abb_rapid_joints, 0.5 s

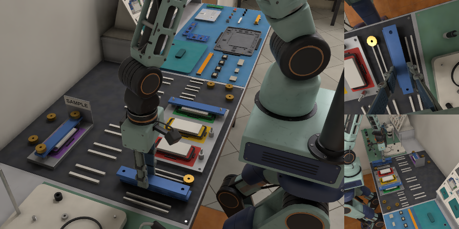R joints -24 27 20 130 -22 26 60, 302 242 840, 0 0 -100, -2 100 0, 29. Torso joints 341. Base. Camera 22 748 1477, 30 -73 -62, -92 -38 0
MoveAbsJ [-23.7,27.3,20.2,130.0,-21.8,25.5,60.3], vmax, fine, tool0;
g_MoveTo 29.0;
Set_torso [341.4];
Set_base [0.0,0.0,0.0];

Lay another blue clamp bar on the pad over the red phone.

MoveAbsJ [-5.4,18.9,22.6,139.8,-18.2,23.8,42.4], vmax, fine, tool0;
g_MoveTo 19.5;
Set_base [0.2,0.0,0.0];
